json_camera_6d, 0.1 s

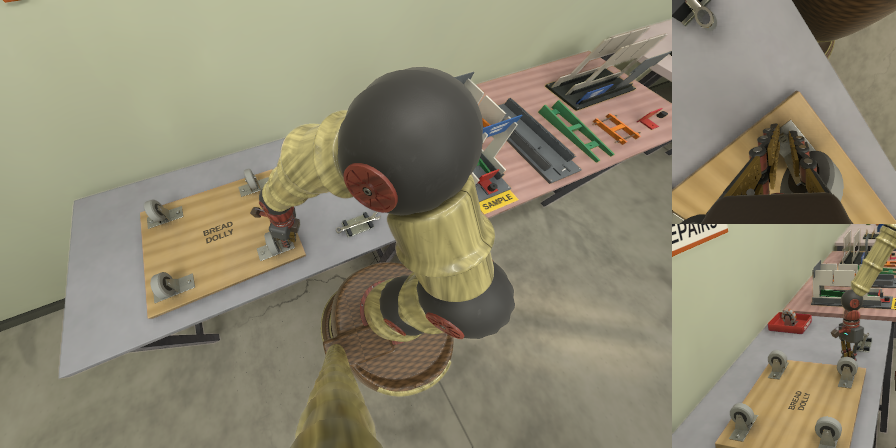R -169 60 795, -9 44 89, -22 87 -45, 16. Camera 796, 0 -43 -91
{"arm": {"position": [-0.169, 0.060, 0.795], "rotation": [0.972, 0.232, -0.019, -0.215, 0.866, -0.452], "gripper": 0.016}}

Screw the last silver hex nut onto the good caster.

{"arm": {"position": [-0.169, 0.060, 0.795], "rotation": [0.973, 0.231, -0.020, -0.215, 0.863, -0.456], "gripper": 0.027}}
